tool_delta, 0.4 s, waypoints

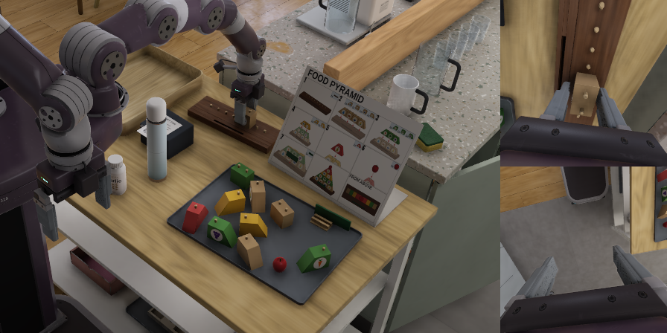R -219 852 821, 0 100 0, 67 0 74, 94. L 76 1229 1606, 0 100 0, 56 0 83, 45. Base. Camera 1284, 5 66 75, 100 -7 0

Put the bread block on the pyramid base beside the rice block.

R500500500500500500500 L499499486500500500506 B500500500
